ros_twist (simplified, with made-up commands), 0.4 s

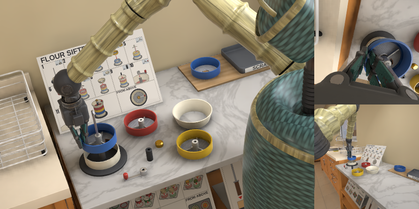R 813 20 117, 1 0 -100, -54 -84 0, 8. Camera -258 927 1208, 51 -63 -58, -82 -56 -11

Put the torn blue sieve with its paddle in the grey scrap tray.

twist: {linear: {x: 0.001, y: 0.002, z: 0.203}, angular: {x: 0.00, y: 0.00, z: 0.00}}
gripper: {position: 0.000}
